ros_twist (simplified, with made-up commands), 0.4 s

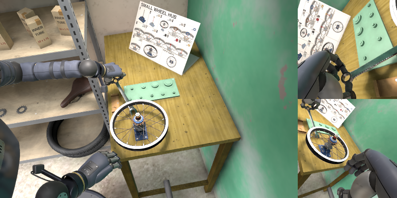R 342 31 193, 18 19 -97, 69 68 26, 40, tips 15 20 124, 21 75 125, 4 74 126, -12 75 122, -27 77 109. L 397 514 93, -10 33 -94, -94 -34 -3, 8, tips 18 -30 106, 18 -63 108, 7 -45 62, -10 -43 56, -22 -42 51. Base. Camera 475 -289 897, 6 63 -77, 98 -17 -6

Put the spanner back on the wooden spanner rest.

right_twist: {linear: {x: 0.000, y: 0.000, z: 0.000}, angular: {x: 0.00, y: 0.00, z: 0.00}}
right_gripper: {position: 0.040}
right_thumb: {thumb_x: 0.000, thumb_y: 0.000, thumb_z: 0.000}
right_index: {index_x: 0.000, index_y: 0.000, index_z: 0.000}
right_middle: {middle_x: 0.000, middle_y: 0.000, middle_z: 0.000}
right_ring: {ring_x: 0.000, ring_y: 0.000, ring_z: 0.000}
right_little: {little_x: 0.000, little_y: 0.000, little_z: 0.000}
left_twist: {linear: {x: -0.014, y: 0.001, z: 0.002}, angular: {x: 0.00, y: 0.02, z: -0.31}}
left_gripper: {position: 0.000}
left_thumb: {thumb_x: 0.000, thumb_y: 0.000, thumb_z: 0.000}
left_index: {index_x: 0.000, index_y: 0.000, index_z: 0.000}
left_middle: {middle_x: 0.000, middle_y: 0.000, middle_z: 0.000}
left_ring: {ring_x: 0.000, ring_y: 0.000, ring_z: 0.000}
left_little: {little_x: 0.000, little_y: 0.000, little_z: 0.000}
cmd_vel: {linear: {x: 0.000, y: 0.000}, angular: {z: 0.000}}
